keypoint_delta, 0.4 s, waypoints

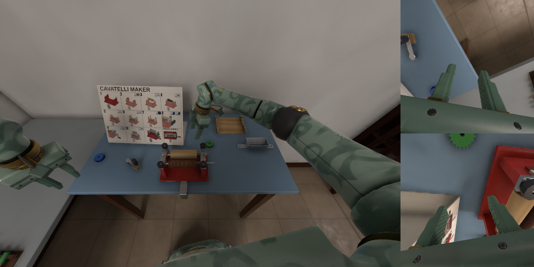R -25 472 436, -26 96 -9, 32 0 -95, 62. L -406 395 168, 1 100 1, -66 1 -75, 36. Base. Camera 592, 0 74 67, 100 0 0

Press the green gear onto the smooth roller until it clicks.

R593541549465487474487489484 L500500500 B500500500
